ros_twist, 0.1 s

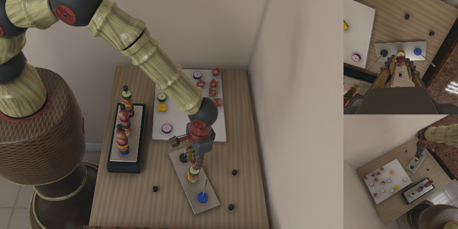R 601 -263 147, 0 0 -100, 23 -97 0, 29. Base. Camera 439 -770 1138, 9 58 -81, 99 -13 1

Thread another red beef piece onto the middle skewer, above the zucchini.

twist: {linear: {x: -0.001, y: -0.002, z: -0.096}, angular: {x: 0.00, y: 0.00, z: 0.00}}
gripper: {position: 0.028}
cmd_vel: {linear: {x: 0.000, y: 0.000}, angular: {z: 0.00}}
